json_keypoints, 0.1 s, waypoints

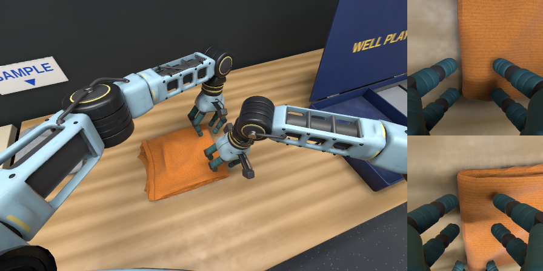R 407 -17 842, 8 24 -97, -43 88 19, 35, tips 18 -26 131, 19 26 131, -19 26 131, -19 -26 131. L 524 39 841, -24 9 -97, -43 88 19, 35, tips 19 25 131, 19 -26 131, -19 -26 131, -19 26 131. Base. Head 6 54. Camera 127 7 1357, 58 6 -81, 10 -100 0
{"right": {"points": [398.4, -45.8, 958.5, 419.4, -41.3, 837.3, 395.5, 7.6, 847.6], "thumb": [18.5, -25.6, 131.5], "index": [18.6, 26.0, 131.2], "middle": [-18.6, 26.0, 131.1], "ring": [-18.6, -25.9, 131.1]}, "left": {"points": [552.4, 28.5, 957.3, 511.9, 63.9, 846.5, 535.6, 14.9, 836.0], "thumb": [18.9, 25.5, 131.4], "index": [18.6, -26.2, 131.4], "middle": [-18.6, -26.0, 131.0], "ring": [-18.6, 26.2, 131.1]}, "base": [0.0, 0.0, 0.000], "head": [0.100, 0.949]}

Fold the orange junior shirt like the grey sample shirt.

{"right": {"points": [398.3, -45.9, 944.5, 419.4, -41.3, 823.2, 395.5, 7.6, 833.6], "index": [18.6, 26.1, 131.1], "middle": [-18.6, 26.1, 131.0], "ring": [-18.6, -26.0, 131.0]}, "left": {"points": [552.3, 28.2, 943.2, 511.9, 63.9, 832.5, 535.6, 14.9, 821.9], "thumb": [18.9, 25.6, 131.4], "index": [18.6, -26.3, 131.4], "middle": [-18.6, -26.1, 130.9], "ring": [-18.6, 26.3, 131.1]}, "base": [-0.4, 0.7, 0.000], "head": [0.100, 0.935]}
